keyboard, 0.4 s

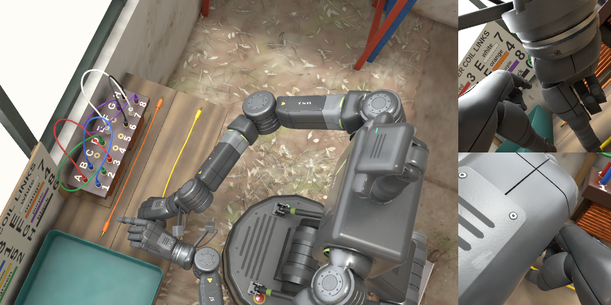R -69 1484 293, -8 93 -36, -97 0 23, 5, tips 15 33 125, 16 61 126, 6 44 74, -10 40 66, -21 39 60. L -109 1413 276, -73 67 16, 56 71 -44, 72, tips 15 12 123, 15 -106 124, 7 -44 75, -10 -40 66, -21 -39 60. Base. Camera 1509, 10 94 34, 99 -10 0

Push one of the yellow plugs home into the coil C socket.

R> d1 f4 x1 L> f31 x1
